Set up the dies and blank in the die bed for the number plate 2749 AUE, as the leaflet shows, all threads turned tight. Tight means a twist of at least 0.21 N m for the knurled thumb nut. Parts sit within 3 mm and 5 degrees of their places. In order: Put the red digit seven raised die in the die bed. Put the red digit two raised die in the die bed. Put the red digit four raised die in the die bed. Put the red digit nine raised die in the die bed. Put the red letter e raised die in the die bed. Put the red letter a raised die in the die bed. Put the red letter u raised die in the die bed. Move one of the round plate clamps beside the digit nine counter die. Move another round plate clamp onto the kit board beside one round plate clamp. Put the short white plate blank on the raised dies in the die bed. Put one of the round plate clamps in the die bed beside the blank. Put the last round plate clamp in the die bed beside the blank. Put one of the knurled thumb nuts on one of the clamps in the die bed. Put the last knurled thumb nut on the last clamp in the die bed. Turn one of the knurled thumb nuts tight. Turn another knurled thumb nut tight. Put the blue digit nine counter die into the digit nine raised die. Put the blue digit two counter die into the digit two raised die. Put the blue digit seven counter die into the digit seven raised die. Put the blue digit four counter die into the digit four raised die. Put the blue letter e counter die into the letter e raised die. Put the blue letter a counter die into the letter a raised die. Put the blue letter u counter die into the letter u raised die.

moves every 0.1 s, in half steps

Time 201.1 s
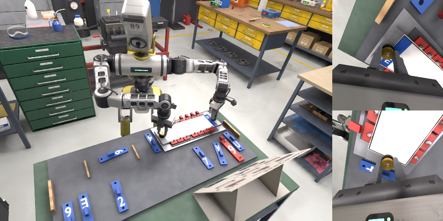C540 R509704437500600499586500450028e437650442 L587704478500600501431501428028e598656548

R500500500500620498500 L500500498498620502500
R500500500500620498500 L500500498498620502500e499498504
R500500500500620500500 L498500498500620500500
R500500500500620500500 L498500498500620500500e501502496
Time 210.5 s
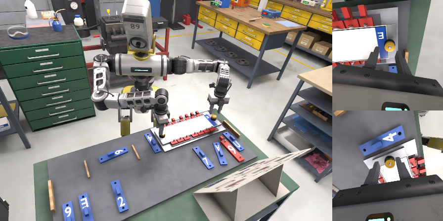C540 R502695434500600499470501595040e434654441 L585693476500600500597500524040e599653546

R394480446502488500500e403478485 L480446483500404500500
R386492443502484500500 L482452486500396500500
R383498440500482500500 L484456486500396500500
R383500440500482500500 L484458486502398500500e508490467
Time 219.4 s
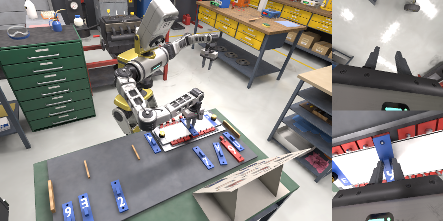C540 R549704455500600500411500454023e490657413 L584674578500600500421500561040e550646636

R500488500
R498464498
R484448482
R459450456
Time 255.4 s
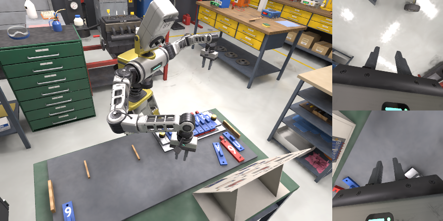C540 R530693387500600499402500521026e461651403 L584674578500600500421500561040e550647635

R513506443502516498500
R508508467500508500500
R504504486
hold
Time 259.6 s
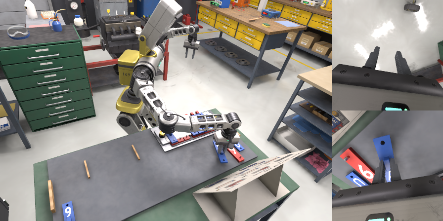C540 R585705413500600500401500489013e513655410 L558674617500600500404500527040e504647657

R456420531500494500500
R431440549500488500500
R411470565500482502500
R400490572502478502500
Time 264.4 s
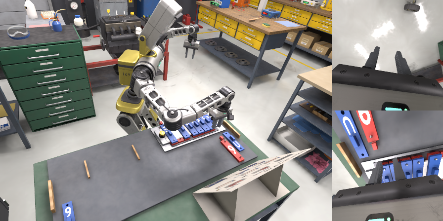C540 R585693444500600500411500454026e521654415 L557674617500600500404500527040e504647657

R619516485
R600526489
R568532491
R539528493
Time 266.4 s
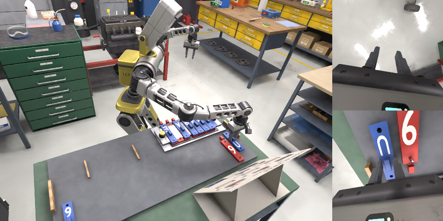C540 R608711441500600501411500454026e536657433 L557674617500600500404500527040e504647657

hold
hold
hold
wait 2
R498474500
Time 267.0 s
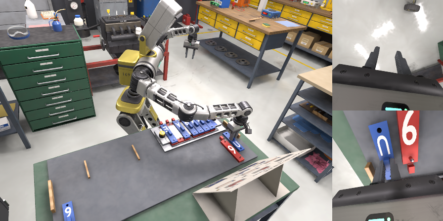C540 R608711441500600501411500454013e536657433 L557674617500600500404500527040e504647657

R490448501500496500500
R470424500500482500500
R445420501500464500500
R423440502500438500500
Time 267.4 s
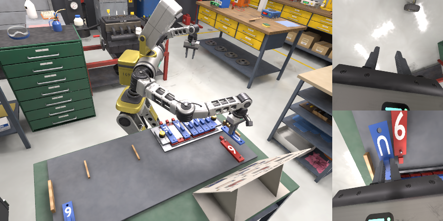C540 R602697441501600500419501442013e532653426 L558674617500600500404500527040e504647657

R407470502500414500500
R407490502500402502500
R413498503500400502500
R419500504502400502500
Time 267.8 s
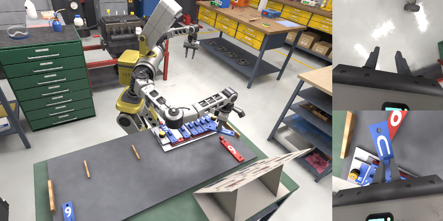C540 R583693442501600500473500404013e518653413 L557674617500600500404500527040e504647657

R423500504502400502500
R425502502500400502500
R425502502500400502500
R427500503500402502500
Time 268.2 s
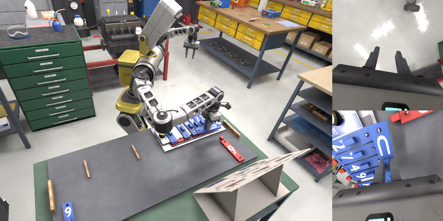C540 R566693442500600500546500411013e506652406 L557674617500600500404500527040e504647657

R427500503500402502500
R427500503500402500500
R425500502502402500500
R419500502500402502500
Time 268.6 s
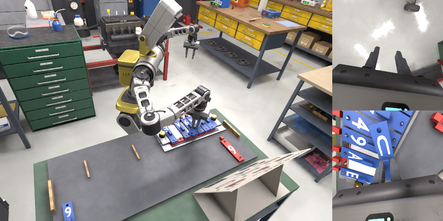C540 R550693443501600500594499465013e492651401 L557674617500600500404500527040e504647657

R415500503500402502500
R415502503500410502500
R419508504500422502500
R441518502500444500500
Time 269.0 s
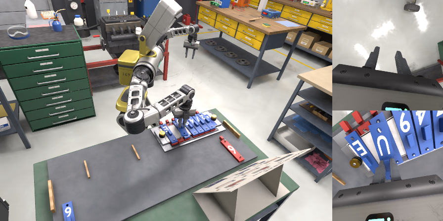C540 R532693443500600499595500530013e476647399 L557674617500600500404500527040e504647657

R467524502502464500500
R488518500502482502500
R498506500500494500500
hold
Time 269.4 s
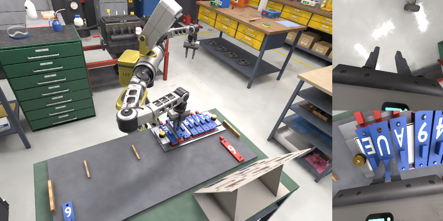C540 R528697443500600500589500546013e471646399 L558674617500600500404500527040e504647657

hold
R502506500
R502512502
R500512502
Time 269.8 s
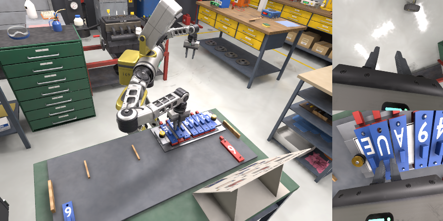C540 R528698444500600500589500546013e471646399 L557674617500600500404500527040e504647657

R500510502498500500500
R500510500
R500510500
R500512500
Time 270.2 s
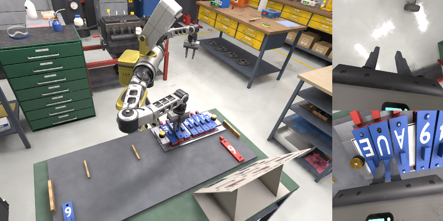C540 R528701444501600499589500546013e471647399 L557674617500600500404500527040e504647657

R500514498
R500514498
R500512498
hold
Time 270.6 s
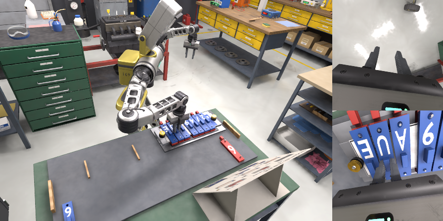C540 R528704444500600499589500546013e471647399 L557674617500600500404500527040e504647657

R502502498
hold
hold
R500500500500500500510
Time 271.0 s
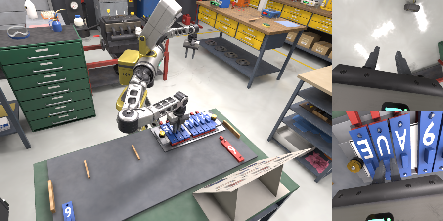C540 R528704444500600499589500546013e471647399 L557674617500600500404500527040e504647657

hold
hold
R500500500
R500490500
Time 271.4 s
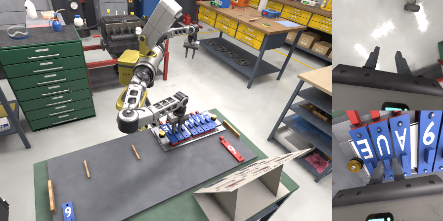C540 R528704444500600499589500546023e471647399 L557674617500600500404500527040e504647657

R500470498
R498448488500506500500
R494432469500518500500
R489424448500536500500
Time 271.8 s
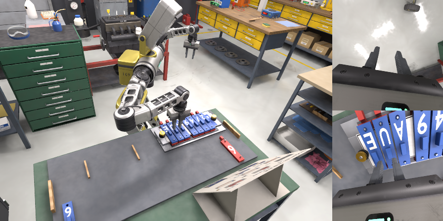C540 R527691439500600499593500538023e468645400 L557674617500600500404500527040e504647657

R485424431500554500500
R483432429502556500537
R486444436502548500500
R489456448500536500500
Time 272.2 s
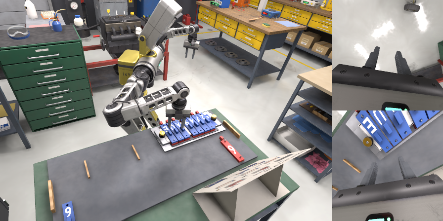C540 R524678425500600500600500500060e459641401 L557674617500600500404500527040e504647657

R491468462500524502500
R495480477500512502500e498506498
R499492490
hold
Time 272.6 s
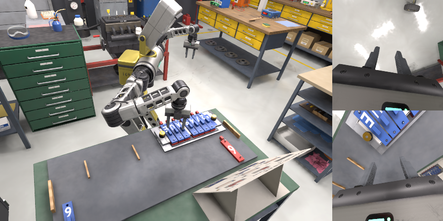C540 R523674420500600500600500492060e457642402 L557674617500600500404500527040e504647657

hold
R500500500
hold
hold
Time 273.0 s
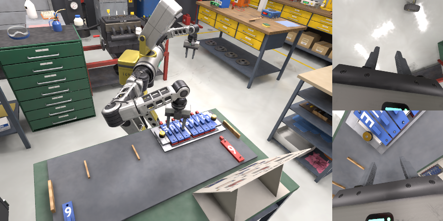C540 R523674420500600500600500492060e457642402 L557674617500600500404500527040e504647657

hold
hold
hold
hold
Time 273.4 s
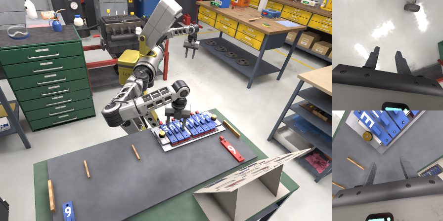C540 R523674420500600500600500492060e457642402 L557674617500600500404500527040e504647657

done
